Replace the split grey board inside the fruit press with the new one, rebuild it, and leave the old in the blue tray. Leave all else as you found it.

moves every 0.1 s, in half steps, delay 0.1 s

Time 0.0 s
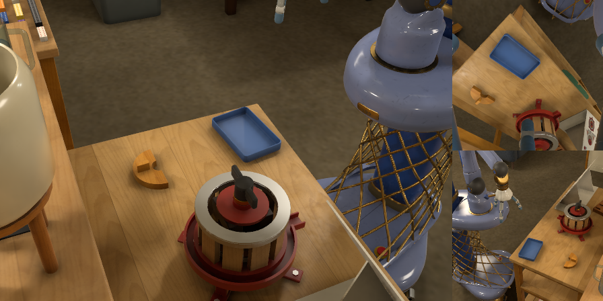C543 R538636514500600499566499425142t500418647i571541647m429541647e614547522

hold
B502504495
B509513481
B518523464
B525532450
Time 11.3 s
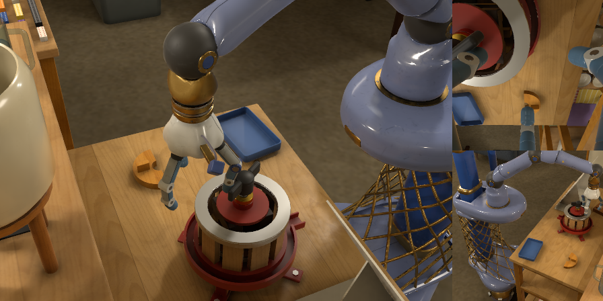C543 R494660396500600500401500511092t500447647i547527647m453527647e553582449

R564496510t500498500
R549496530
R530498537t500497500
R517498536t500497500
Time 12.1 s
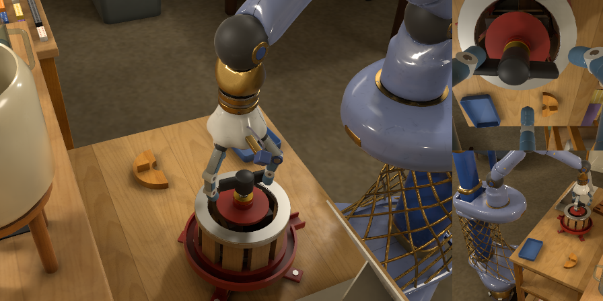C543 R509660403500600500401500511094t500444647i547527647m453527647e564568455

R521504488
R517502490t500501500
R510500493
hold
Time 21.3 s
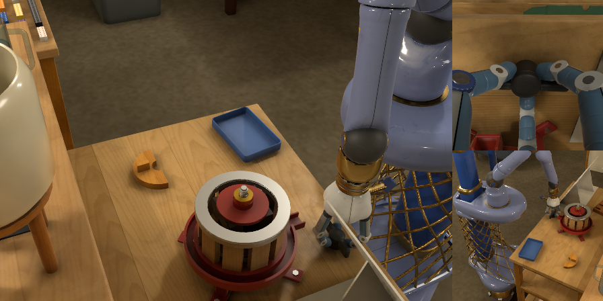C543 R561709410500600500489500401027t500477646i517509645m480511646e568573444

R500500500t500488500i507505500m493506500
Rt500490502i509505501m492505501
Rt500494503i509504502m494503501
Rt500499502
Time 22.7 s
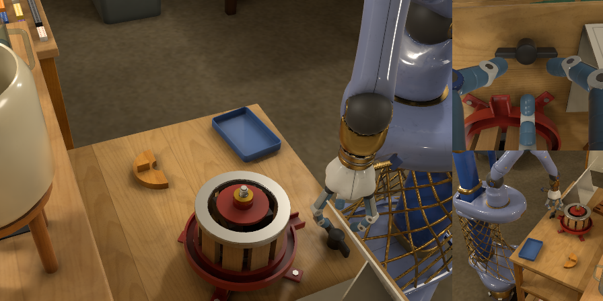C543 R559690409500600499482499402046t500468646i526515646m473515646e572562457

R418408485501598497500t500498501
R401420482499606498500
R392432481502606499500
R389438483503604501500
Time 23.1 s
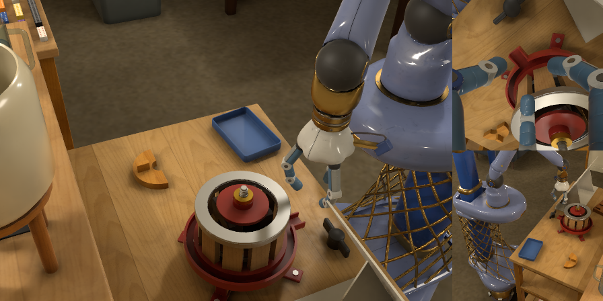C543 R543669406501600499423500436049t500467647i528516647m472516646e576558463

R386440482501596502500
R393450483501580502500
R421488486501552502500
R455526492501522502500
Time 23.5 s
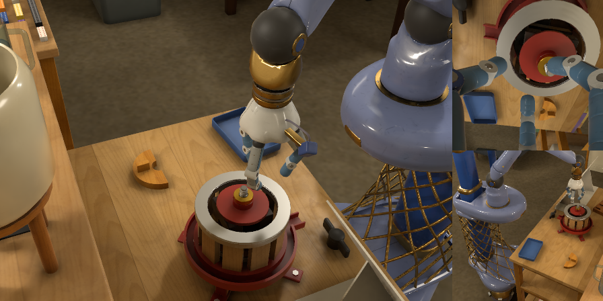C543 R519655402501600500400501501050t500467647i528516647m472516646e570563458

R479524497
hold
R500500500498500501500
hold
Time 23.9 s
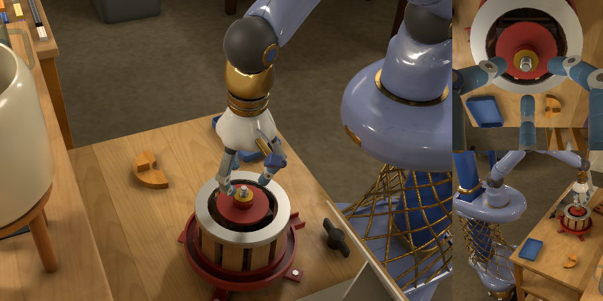C543 R513659401501600500401501511050t500467647i528516647m472516646e565567455

R501502502
R503516501
R504534498501500502500
R502544499
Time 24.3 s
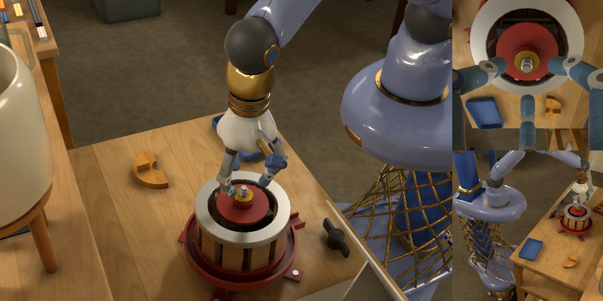C543 R513661401501600500401501511050t500467647i528516647m472516646e565567455

R502546499
R500536500498500501500
R500526500
R501512502
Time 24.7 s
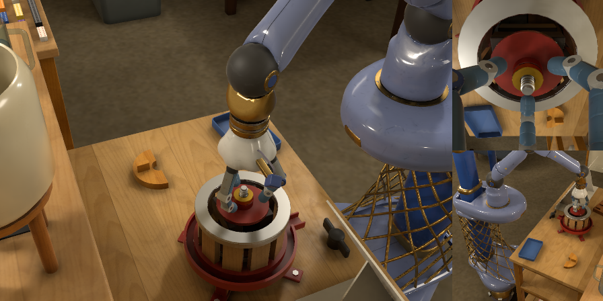C543 R513670401500600500401500511050t500467647i528516647m472516646e563570453

hold
hold
Rt500505500i495497500m504498500
hold
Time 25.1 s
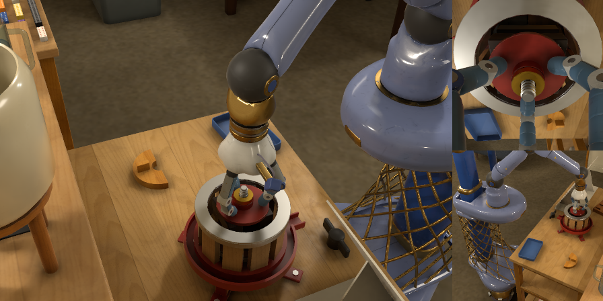C543 R513672401500600500401500511050t500467647i528516647m472516646e563570452

Rt500505500i495497500m504498500
Rt500505500i495497500m504498500
Rt500505500i495497500m504498500
Rt500505500i495497500m504498500
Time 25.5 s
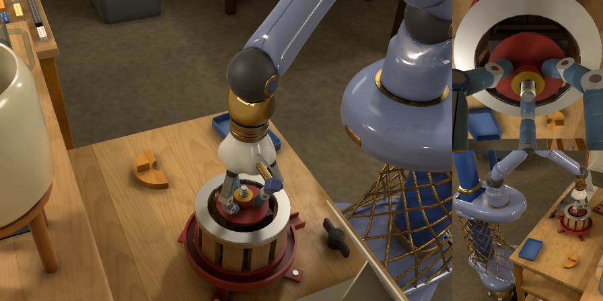C543 R513672401500600499401500511036t500474647i522512647m477514646e563570452

R500500500t500505500i499500500m504498500
Rt500501499m504497500
Rt500508497i489493495m509494496
Rt500514493i480488489m516490491
Rt500516493i479487488m518489490
Ri480488489m517490491
hold
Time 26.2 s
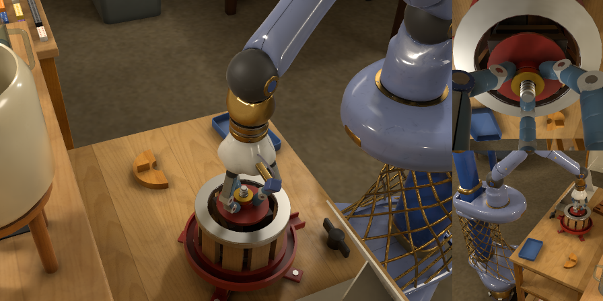C543 R513672401500600499401500511029t500478646i519511646m480512646e563570452

hold
R500478500
R500458500
R500446500t500517492i478487488m520489489
R500438500t500519491i476485486m522488487
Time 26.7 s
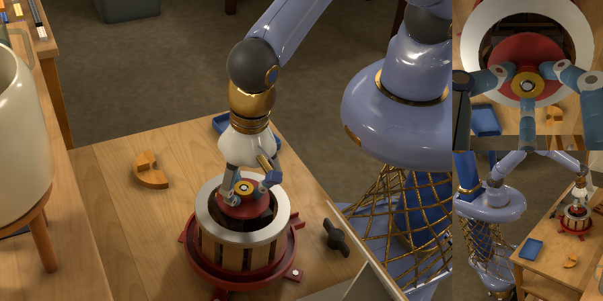C543 R513666401500600499401500511029t500478646i519511646m480511646e564569453

R500426500t500521489i474484483m525486485
R505420506
R528442531
R552474555t500521490
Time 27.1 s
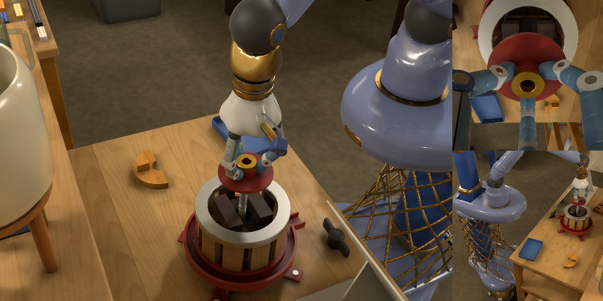C543 R514652401500600499401500511028t500478646i519511646m481512646e568564457

R565514569
R567546573
R567564575
R566568571
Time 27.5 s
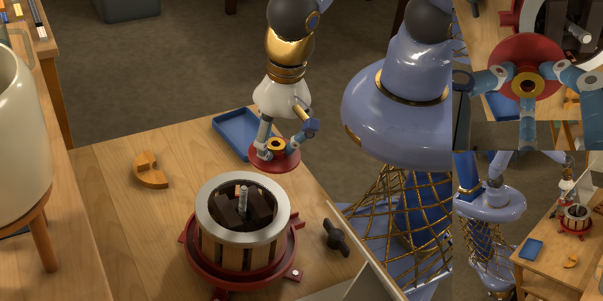C543 R528657417499600499401499511028t500478646i519511646m481512646e579555466

R561578566
R553584557
R543594546
R534602535
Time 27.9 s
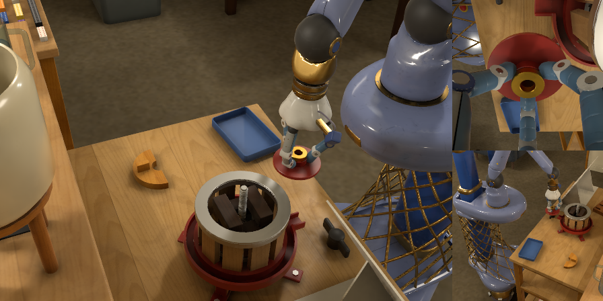C543 R541676431499600499401500511028t500478646i519511646m481512646e582553470

R523608522
R513606514i474483483
R508586507
R503558501
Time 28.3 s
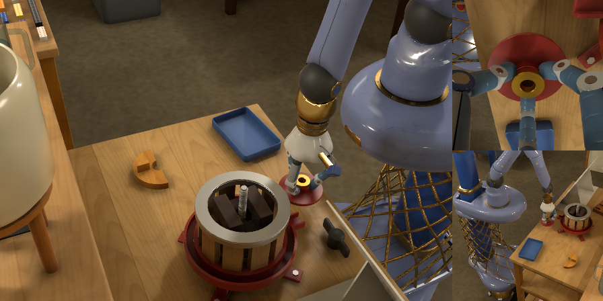C543 R545700436500600500401500512028t500478646i519511646m481512646e570562460

R500526500
R500506500
hold
hold
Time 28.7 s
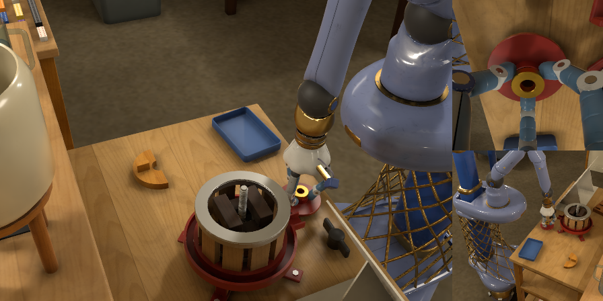C543 R545706436500600500401500511028t500478646i519511646m481512646e565567455

hold
R500502500
R500506500
R500508500i475482484m525487485
R501508502
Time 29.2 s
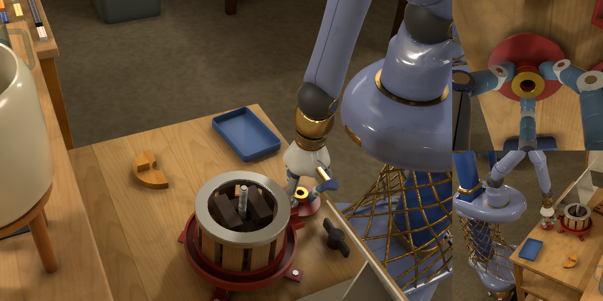C543 R545708436500600500401500511028t500478646i519511646m481512646e565568455

R501508502
R500508500
R500506500i473483483m523486485
R500496500
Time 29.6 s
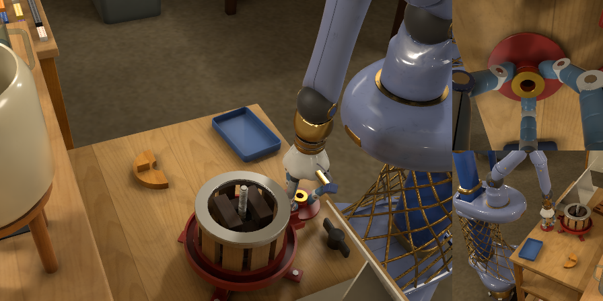C543 R545710436499600500401500511028t500478646i520510647m482512646e563570453

hold
hold
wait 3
Rt500510495i484490491m512492493
Rt500490499i506503499m494503499
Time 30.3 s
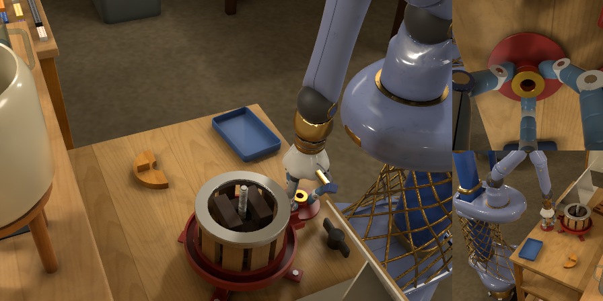C543 R545709436500600500401500511028t500478646i520510647m481512646e563569453

Rt500492498
Rt500493497i505503498m495505498
R500502500t500492500i508505500m492506500
Rt500495502i506505501m494503502
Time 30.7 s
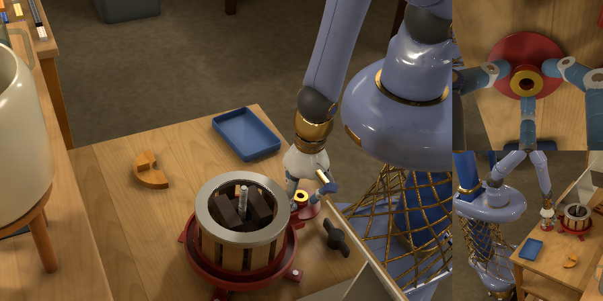C543 R545709436500600500401500511040t500470644i524512645m477514644e564569454

Rt500498503i504503502
hold
Rm500499501
hold
Ri499501500
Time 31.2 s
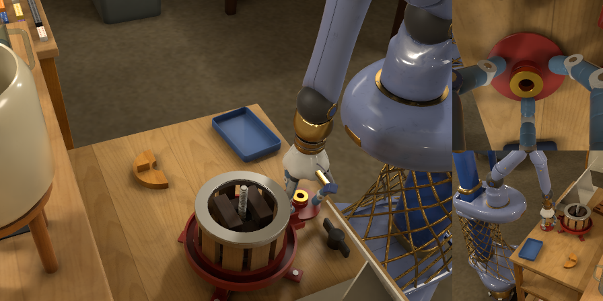C543 R545710436499600500401500511052t500466647i529517647m471517647e563570453

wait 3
Ri501499500
R502502499
hold
Rm500499500
hold
Rm500498500
R501488502
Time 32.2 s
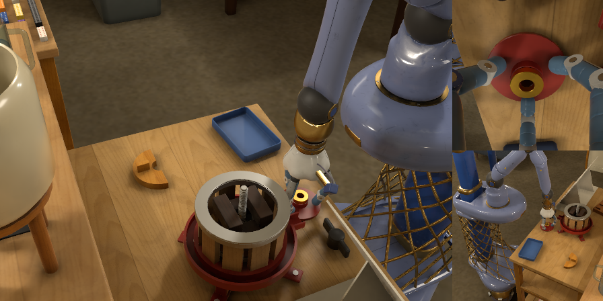C543 R545710436499600500401499511052t500466647i529517647m471517647e564570453

R501464502i501500500
R500432500i500501500m501500500
R497408499m500501500
R498434501
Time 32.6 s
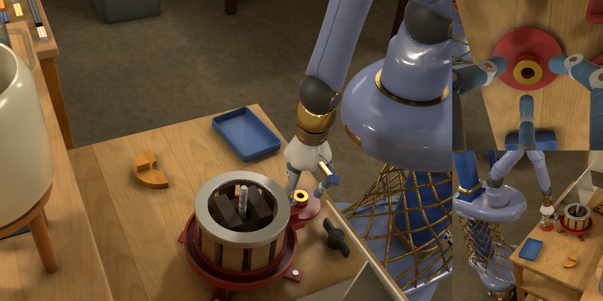C543 R545702436499600500401499512052t500466647i530517647m471516647e568564458

R500478500
hold
hold
hold
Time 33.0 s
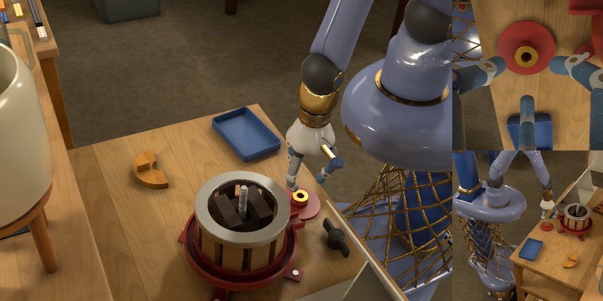C543 R545693436500600500401500511052t500466647i530517647m471516647e574559463

R497492499
R487466495
R476426491501500502500
R472386491503502503500
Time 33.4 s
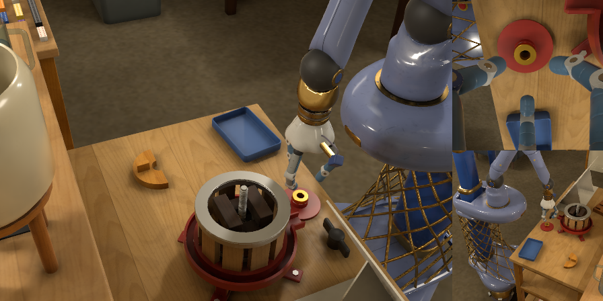C543 R544690435500600500401500511052t500466647i530517647m471517647e575558464

R476350496
R488328503502500499500
R503328512501500497500
R515350517
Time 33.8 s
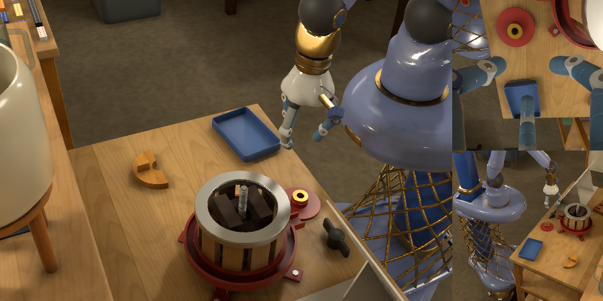C543 R540658434498600500401498512052t500466647i530517647m471517647e592549477

R520386519501500497500
R515436513
R506476504501500497500
hold
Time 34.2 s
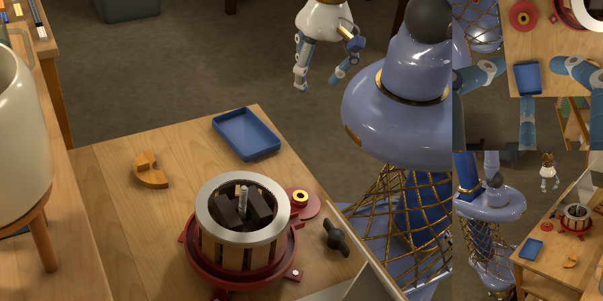C543 R543633438499600500401499512052t500466647i530517647m471517647e605547486

hold
R497504499t500501500m501500500
R481518491501504497500t500506500i495497500m505497500
R459538483501514497500t500512500i490494500m510494500
